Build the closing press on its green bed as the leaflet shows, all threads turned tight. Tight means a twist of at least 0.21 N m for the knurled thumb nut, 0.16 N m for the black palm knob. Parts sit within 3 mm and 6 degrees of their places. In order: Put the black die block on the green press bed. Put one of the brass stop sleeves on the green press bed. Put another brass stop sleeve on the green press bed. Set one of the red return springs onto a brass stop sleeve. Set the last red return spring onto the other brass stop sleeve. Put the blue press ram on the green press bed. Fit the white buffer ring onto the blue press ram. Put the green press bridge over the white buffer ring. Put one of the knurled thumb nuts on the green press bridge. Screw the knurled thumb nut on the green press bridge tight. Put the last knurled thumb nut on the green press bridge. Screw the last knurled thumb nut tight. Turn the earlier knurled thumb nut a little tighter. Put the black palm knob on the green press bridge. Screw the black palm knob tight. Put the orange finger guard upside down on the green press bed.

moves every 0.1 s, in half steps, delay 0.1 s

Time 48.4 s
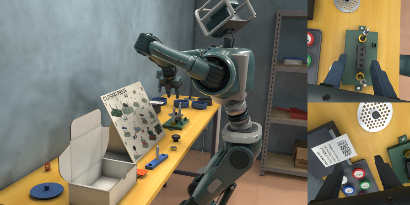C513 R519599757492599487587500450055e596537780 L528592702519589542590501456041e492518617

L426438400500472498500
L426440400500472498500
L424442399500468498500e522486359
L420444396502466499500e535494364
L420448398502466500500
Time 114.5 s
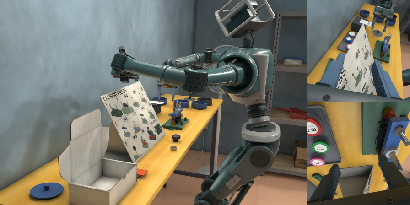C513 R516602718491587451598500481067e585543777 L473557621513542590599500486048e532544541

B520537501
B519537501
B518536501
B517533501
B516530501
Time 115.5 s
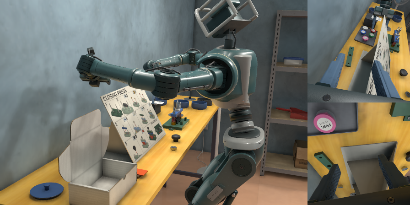C513 R491602694491587451598500482067e560543755 L448557596512542590599500486048e510544519

hold
hold
hold
hold
hold
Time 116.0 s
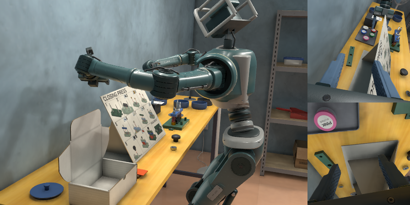C513 R490602693491587451598500482067e560543755 L447557596512542590599500486048e509544518

hold
R486508488502502500500
R469516476504504499500
R453526466507504498500
R442530459506506499500
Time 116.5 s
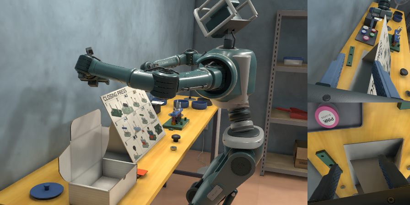C513 R486605690491588453598500480067e556543753 L447557596512542590599500486048e509544518

R439532454506508499500
R438534452506508499500
R437534448509508498500
R437532446509508498500
R441528445508508500500
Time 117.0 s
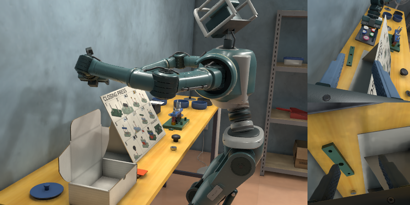C513 R470613677490591460597499474067e540546739 L447557596512543590599500486048e509544518

R447526448508508500500
R451522449506508499500
R452522451506506499500
R458518459506506499500
R468514470
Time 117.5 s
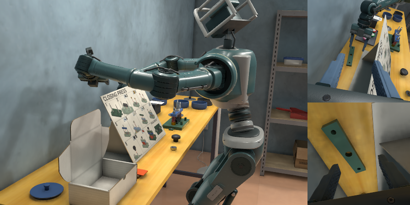C513 R456620663489594467595500468067e525550717 L447557596512542590599500486048e509544518

R483508484502502500500
R495502495
hold
hold
R498514501
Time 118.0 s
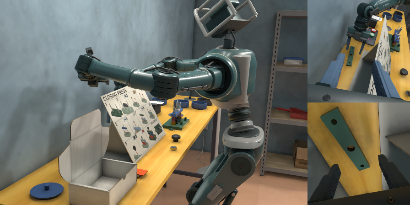C513 R454621660489594468594500467067e524551713 L447557596512542590599500486048e509544518

R498530501
R498542501
R495542503500502500500
R497538503
R500530500
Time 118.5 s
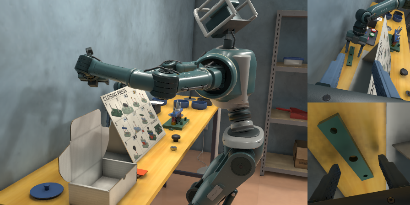C513 R453630661488594468594500466067e524556711 L447557596512542590599500486048e509544518

R500518500
hold
hold
hold
R500500500500500500460
R500500500500500500460
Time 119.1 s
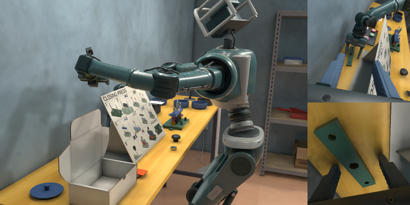C513 R453633661488594468594500466067e524558710 L447557596512542590599500486048e509544518

R500500500500500500460
R500500500500500500460
R500500500500500500460
R500500500500500500464
hold
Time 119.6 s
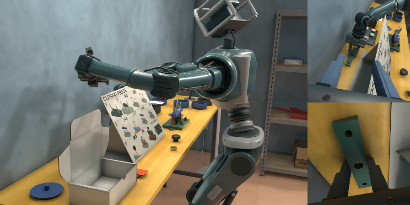C513 R453633661488594468594500466030e524558710 L447557596512542590599500486048e509544518

hold
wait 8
R502488500
R503470503e501474513
R509458513
R521456526498502501500
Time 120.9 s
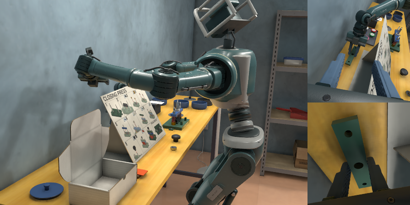C513 R453629662488594468594501466030e524556711 L447557596512542590599500486048e509544518

R534460537494502501500
R544458548494502501500
R551456552494502501500
R555458553494502501500
R558458551496502501500
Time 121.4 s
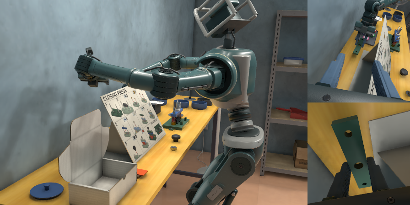C513 R465617674486592463593500464030e534547732 L447557596512542590599500486048e509544518

R561456552496502501500
R566456551
R569458548498502500500
R572458542e572468552
R575458537
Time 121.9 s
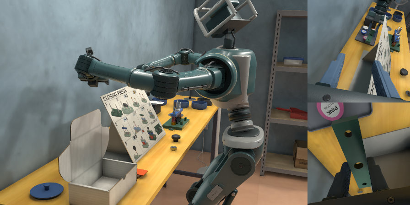C513 R480607685484591461593500462030e548541746 L447557596512542590599500486048e509544518

R581458532502498499500
R584458529502496499500
R587460525505496497500
R589464522
R601470518505498497500
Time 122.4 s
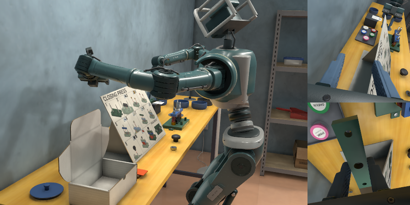C513 R502596693485592463593501464030e567535757 L447557596512542590599500486048e509544518

R615478518505496497500
R620488515505498497500e608506520
R617500510504498499500
R598506505504498499500
R573510503
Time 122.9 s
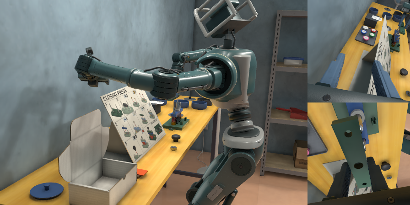C513 R530592697486593466594502466030e593537763 L447557596512542590599500486048e509544518

R543506502
R518504500500500498500
hold
hold
hold
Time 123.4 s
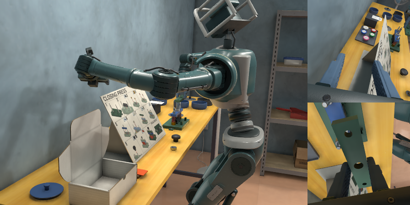C513 R538593697487594467594501466030e603540763 L447557596512542590599500486048e509544518

R492500517
R484500531
R482506541498500500500
R482512539
R490522524
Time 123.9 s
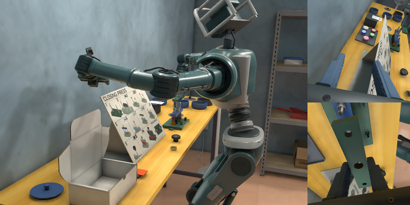C513 R535594704487593467594501466030e605541763 L447557596512542590599500486048e509544518

R496524509
R498516501
R498506500
hold
hold
